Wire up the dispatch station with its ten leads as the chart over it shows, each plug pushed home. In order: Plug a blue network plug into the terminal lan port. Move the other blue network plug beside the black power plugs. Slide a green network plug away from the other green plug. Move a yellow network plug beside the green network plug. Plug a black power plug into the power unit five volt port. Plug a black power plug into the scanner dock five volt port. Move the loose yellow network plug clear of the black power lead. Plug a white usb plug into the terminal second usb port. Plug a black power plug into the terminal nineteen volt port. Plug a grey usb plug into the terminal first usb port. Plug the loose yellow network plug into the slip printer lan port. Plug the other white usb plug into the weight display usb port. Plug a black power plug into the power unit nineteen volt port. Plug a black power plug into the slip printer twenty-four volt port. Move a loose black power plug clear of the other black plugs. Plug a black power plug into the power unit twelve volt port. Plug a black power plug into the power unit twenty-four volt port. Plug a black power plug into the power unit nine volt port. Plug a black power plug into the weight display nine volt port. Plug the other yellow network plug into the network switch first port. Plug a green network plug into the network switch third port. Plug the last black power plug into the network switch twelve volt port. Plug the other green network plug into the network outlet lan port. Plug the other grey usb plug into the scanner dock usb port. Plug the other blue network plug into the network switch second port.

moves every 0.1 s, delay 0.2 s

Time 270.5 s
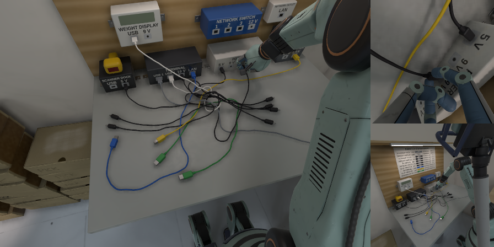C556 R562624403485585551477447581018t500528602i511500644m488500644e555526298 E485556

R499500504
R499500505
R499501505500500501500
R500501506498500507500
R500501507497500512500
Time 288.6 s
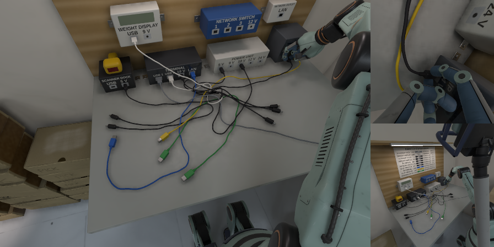C556 R612624419481587546480451585019t500528602i513497644m490497643e583553316 E485556

R498501506501501496500
R500501505498500509500
R501502504498500509500
hold
hold
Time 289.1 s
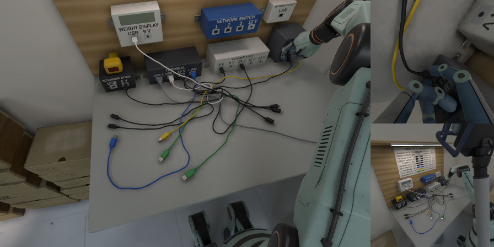C556 R612623420490587548476451584020t500528602i513495643m490495642e580549315 E485556

hold
hold
R500502505498500508500
R500502506497500513500
R499503505500500503500t500500499
R497502504503500490500t500499496
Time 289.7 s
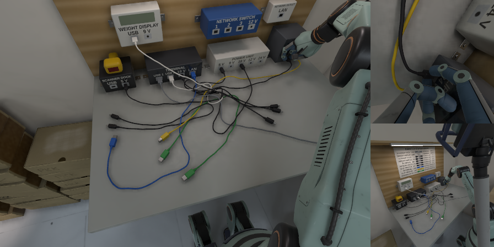C556 R612623420484587546480451585020t500528601i513495643m490494642e582552316 E485556

R495501504504500484500t500498495
R496502504504500484500t500499498
R498502504501500496500t500501504i481505493
R500502505498500510500t500502505
R502502505496500517500
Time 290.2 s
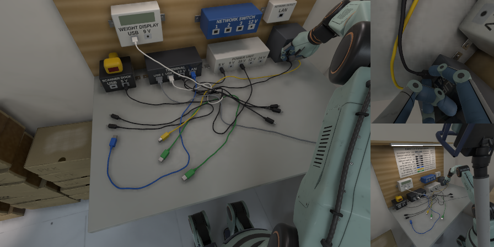C556 R612624420495587549473451583019t500526597i513494643m490494642e578547314 E485556

R502502505496500515500t500500499
R499502505499500504500t500498496
R497502504503500491500t500496498
R496502503504500483500t500499499
R496502503504500484500t500501503
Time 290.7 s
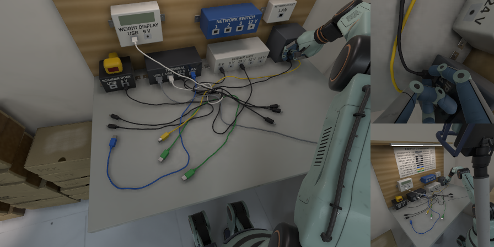C556 R612624421479587545483451585020t500528599i513494643m490494642e583555317 E485556

R498501504501500496500t500503504
R500501504498500509500
R501502504498500510500
Rt500501504
Rt500501502
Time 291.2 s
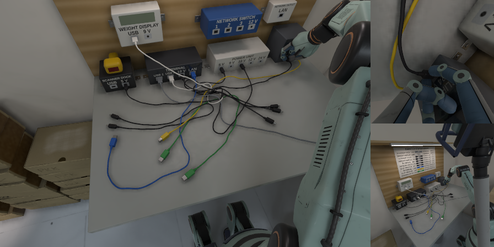C556 R612624420490587548476451584020t500527600i513494643m490494642e579549315 E485556

Rt500499496
R499501505499500500500t500497497
Rt500496499
Rt500499500
R499502504500500501500
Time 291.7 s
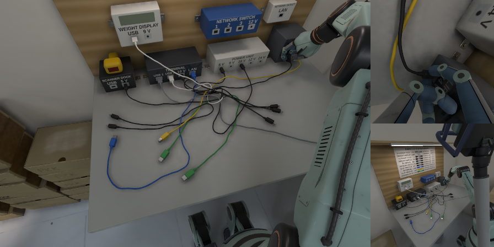C556 R612624420487587548478451584019t500527598i513494643m490494642e581551316 E485556

R500502505498500507500
R500502506497500512500
R499502506500500503500
R497502505503500490500
R495502505505500483500
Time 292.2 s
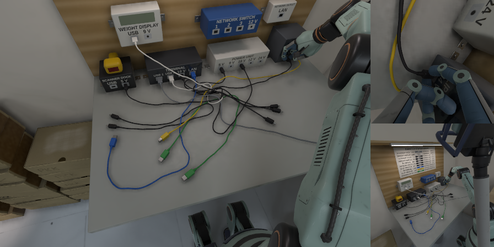C556 R612624421479587545482452586019t500526598i513494642m490493642e584556317 E485556

R495502505505500484500
R498502505501500497500
R500501505498500509500t500502500
R501501505498500509500t500502498
Rt500501497
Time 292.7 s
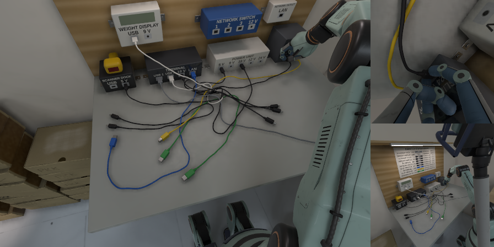C556 R612624421494587549474451583018t500526597i513494643m490493642e578548315 E485556

Ri481504493
Rt500500499
Rt500501503
hold
R499501503t500502511
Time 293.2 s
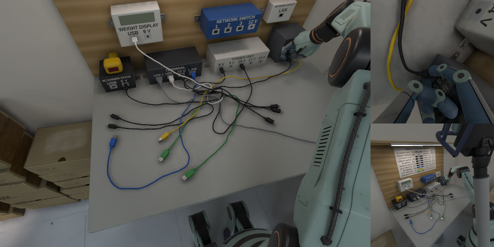C556 R612624421487587548477451584019t500527594i513494643m490494642e581551316 E485556

R500501499t500500513
R500501495t500498510
R500501497t500495505i481501491m518501491
Rt500495500i481499491m519499490
R500500499t500500497m519498490
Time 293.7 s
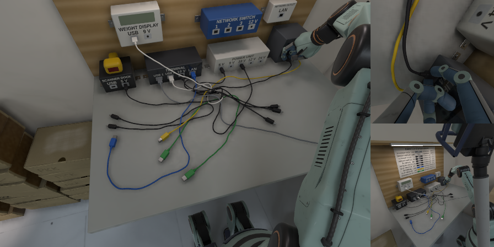C556 R612624419487586548478450584018t500527604i512498644m489498644e580549314 E485556

R500500499499500500500
hold
hold
hold
Rt500503501i510506499m490506499
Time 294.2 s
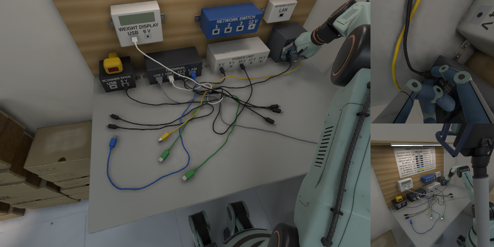C556 R612624419487587547477451584017t500526602i512499645m489498644e581550315 E485556

hold
Rt500502499i510505498m490505498
Ri509506501m490507501
Rt500500499i501505502m498506503
Ri497504503m502506504
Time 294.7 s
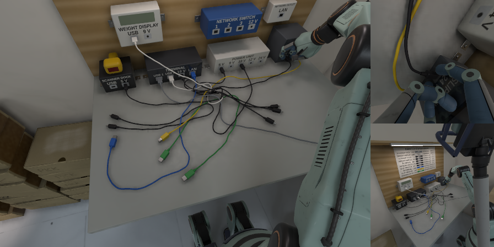C556 R612624419487587547478451584030t500528602i521504643m481503642e581550315 E485556

Rt500500501i492505503m508507503
Ri487505502m512509502
Rt500500501i487506502m512511502
Ri490506501m507512502
Ri497506499m500511501
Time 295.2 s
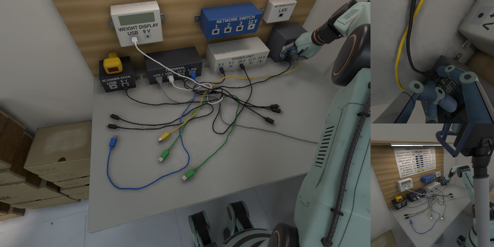C556 R613624419487587547478451584026t500529602i515509647m485508646e580549315 E485556

Ri503506497m493510500
R499500503
R500492495500500500500
R500483484498502500500i507498501m492499500
R494481468494509499500i507495502m491493500
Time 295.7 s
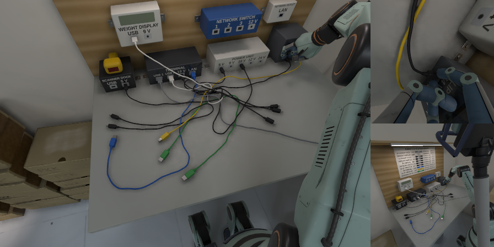C556 R613624418487587547478451584027t500529602i515511645m486511646e580549314 E485556

R487485455489517498500i503496501m497493500
R480489447486523496500i499500500m502499500
R477493445486526495500m504502500
R477497445487528493500i498501500m503502500
R477500445488528492500
